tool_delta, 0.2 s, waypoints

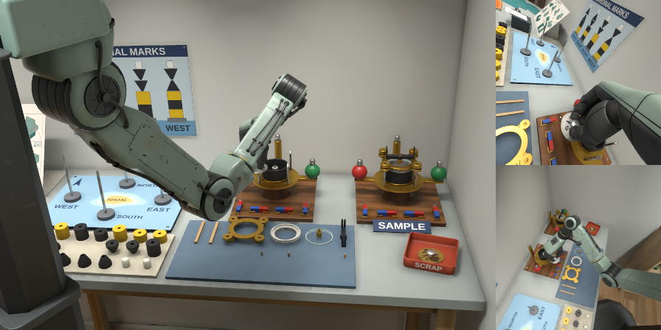R -19 709 1392, -1 100 -1, -59 0 81, 12, tips 19 40 149, 31 70 150, 8 71 150, -13 52 67. Base. Camera 878, -3 46 89, 100 6 0

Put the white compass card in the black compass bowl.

R455518493499499500488t501509497i499496499m501496499r500500500 B500500500
